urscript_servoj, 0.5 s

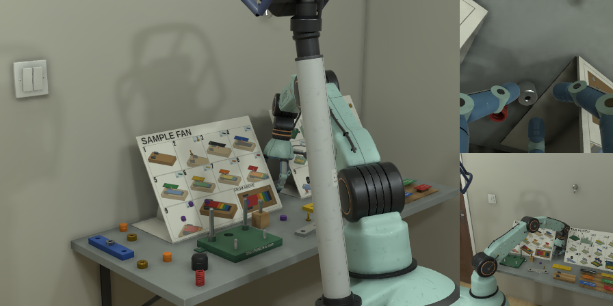R joints 34 49 55 16 74 -134, 522 -320 51, 0 19 -98, -7 98 19, 39, tips 0 -28 147, 24 14 146, -24 14 147. Torso joints 187. Base. Camera -838 1209 685, 69 -68 -25, -70 -71 0
servoj([0.6010, 0.8598, 0.9567, 0.2767, 1.2937, -2.3365])
rq_move(185)
set_thumb([0.000, -0.028, 0.147])
set_index([0.024, 0.014, 0.146])
set_middle([-0.024, 0.014, 0.147])
set_torso([0.187])
set_base([0.000, 0.000, 0.0000])

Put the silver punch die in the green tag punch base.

servoj([0.5949, 0.9158, 0.8687, 0.2894, 1.3322, -2.4028])
rq_move(184)
set_index([0.024, 0.014, 0.147])
set_middle([-0.023, 0.013, 0.147])
set_base([0.000, 0.000, 0.0001])
